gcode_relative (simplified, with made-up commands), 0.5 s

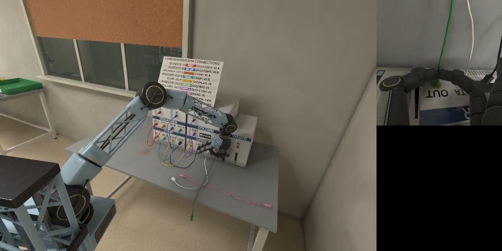R 687 -540 55, 22 15 -96, 12 98 18, 0, tips 0 -14 159, 30 116 164, 0 7 161, -30 117 164. Base. Camera -340 -492 774, 88 13 -45, 16 -99 4

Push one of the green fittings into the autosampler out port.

G91 G1 X-3.6 Y-0.4 Z1.7 A0.0 B0.0 C0.0 S23.2
M100 (thumb) 0.0 -15.9 1.7
M100 (index) 0.0 6.9 -5.8
M100 (middle) 0.0 19.7 2.5
M100 (ring) 0.0 7.3 -6.2
M100 (base) 0.1 0.0 0.0
